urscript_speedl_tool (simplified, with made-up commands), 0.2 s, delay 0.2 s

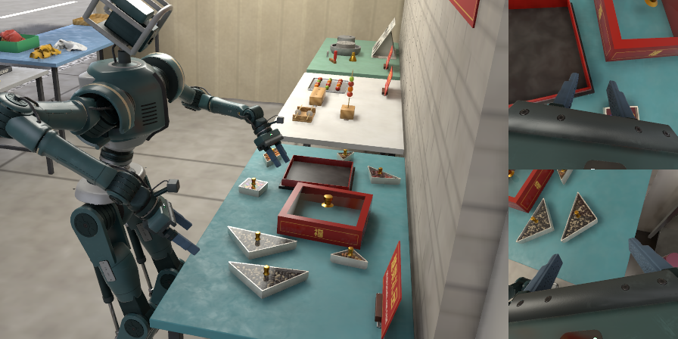R -136 696 1149, 69 70 18, 25 -1 -97, 110. L 129 796 1870, 54 73 -41, -60 -1 -80, 48. Base. Camera 903, 1 41 91, 100 -3 0

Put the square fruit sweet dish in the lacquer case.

right: speedl(in_tool([0.000, 0.000, 0.000, 0.00, 0.00, 0.00]), a=5)
right: rq_move(0)
left: speedl(in_tool([-0.089, 0.153, -0.051, -0.44, 0.00, 0.49]), a=5)
left: rq_move(135)
set_base([0.000, 0.000, 0.00])
